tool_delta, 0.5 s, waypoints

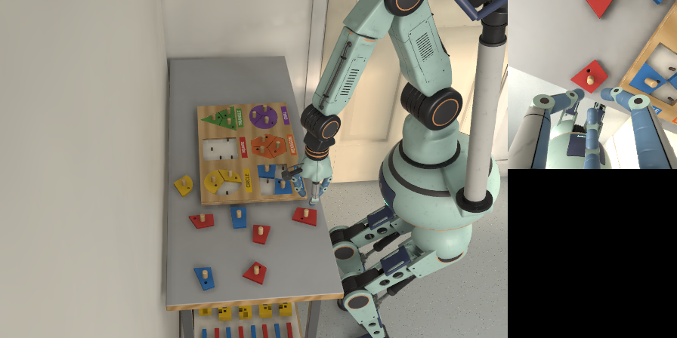R 167 1127 1138, -1 100 1, -3 -1 100, 30, tips 0 -23 146, 20 11 146, -20 11 147. Base. Camera 1952, 1 67 74, 100 -1 0

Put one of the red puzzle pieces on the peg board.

R503493512501499504499t500500500i500500500m500500500 B500500500
